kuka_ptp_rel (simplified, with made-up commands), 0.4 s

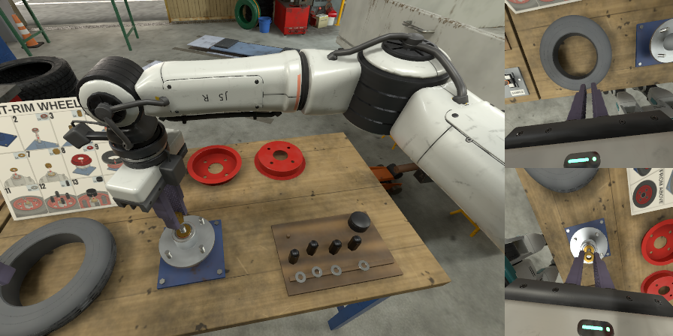R joints 96 -4 -92 81 -84 89 -163, 404 95 981, 0 -1 -100, 92 -38 0, 21. L joints 110 84 -103 127 96 -95 43, 331 359 998, 0 0 -100, 0 -100 0, 12. Torso joints 393. Base. Camera 149 -13 1362, 68 -11 -72, -16 -99 0

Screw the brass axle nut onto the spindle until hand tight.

R: PTP_REL {A1 -0.86, A2 0.12, A3 -0.74, A4 0.38, A5 -0.75, A6 -0.84, A7 0.22}
R: GRIP(10.4)
